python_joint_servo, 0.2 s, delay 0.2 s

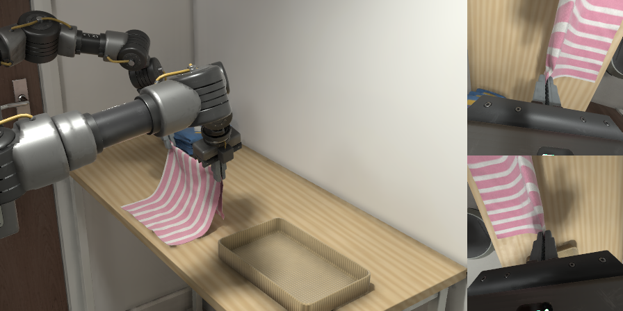R joints 99 15 -109 71 -58 8 67, 681 -111 156, 25 21 -95, 96 -15 22, 3. L joints 99 8 -117 52 -58 21 42, 718 131 156, 19 -17 -97, -96 15 -22, 3. Torso joints 761. Base. Camera -308 -1212 867, 63 66 -41, 73 -69 0
right.servo_j([1.719, 0.256, -1.911, 1.232, -1.014, 0.133, 1.162])
right.gripper.move(0.003)
left.servo_j([1.727, 0.135, -2.048, 0.907, -1.016, 0.369, 0.731])
left.gripper.move(0.003)
torso.move(0.761)
base.move(0.000, 0.000, 0.000)

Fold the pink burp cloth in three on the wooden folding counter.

right.servo_j([1.728, 0.250, -1.945, 1.224, -0.972, 0.120, 1.161])
right.gripper.move(0.006)
left.servo_j([1.722, 0.134, -2.045, 0.896, -0.991, 0.346, 0.727])
left.gripper.move(0.005)
